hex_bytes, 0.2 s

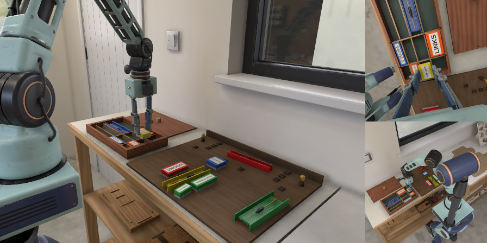R -141 346 905, 0 100 0, 74 0 67, 36. Base. Camera 433, 0 34 94, 100 -1 0

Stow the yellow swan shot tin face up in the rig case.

804805832800800800CFB800800800
